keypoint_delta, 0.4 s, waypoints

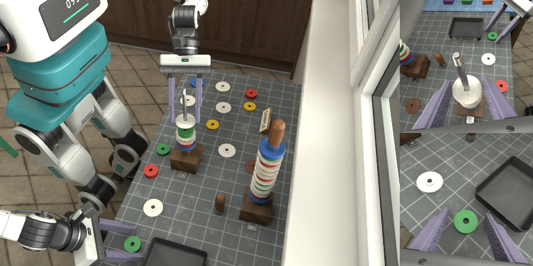R -172 852 346, 61 76 22, 35 0 -94, 67. L -38 665 615, -1 77 -64, -100 0 2, 55. Base. Camera 870, 0 76 65, 100 0 0

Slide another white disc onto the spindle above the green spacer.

R500500500 L506531500497500505477500495 B500500500
